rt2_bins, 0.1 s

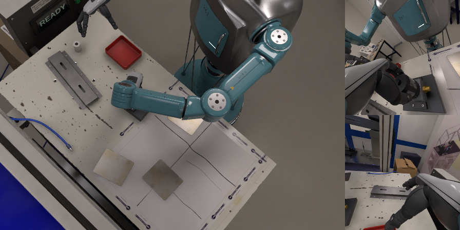R 536 -138 184, 9 47 -88, 98 -20 0, 96, tips 15 -12 123, 21 106 124, 4 106 125. L 514 108 111, 0 1 -100, 61 79 1, 44, tips 11 -17 124, 23 -76 125, 4 -77 125. Base. Camera 733 593 1324, -23 -27 -94, -88 48 8

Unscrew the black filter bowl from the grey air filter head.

0 128 128 128 128 128 128 0 128 128 128 128 128 128 128 128 128 128 128 128 129 128 167 178 128 128 128 128 128 128 128 128 128 128 128 128
